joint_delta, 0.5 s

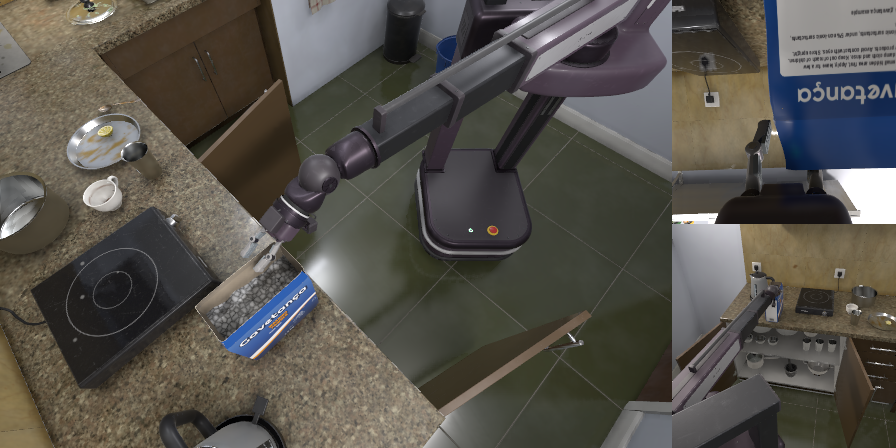R joints 53 162 165 16 -28 -18, 660 -768 612, 64 -63 -44, 71 71 0, 28. Torso joints 665. Camera 873 -586 1171, -46 -5 -89, -3 100 -4

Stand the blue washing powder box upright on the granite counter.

R505473473583575421500
